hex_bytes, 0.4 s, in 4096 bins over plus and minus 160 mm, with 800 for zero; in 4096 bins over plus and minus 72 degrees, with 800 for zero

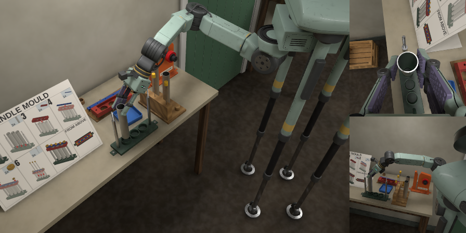R -190 796 797, -50 78 -38, -60 0 80, 32. Base. Camera 1003, 1 73 69, 100 -1 0

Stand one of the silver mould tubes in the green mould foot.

7AD7F6864800800800D0E800800800
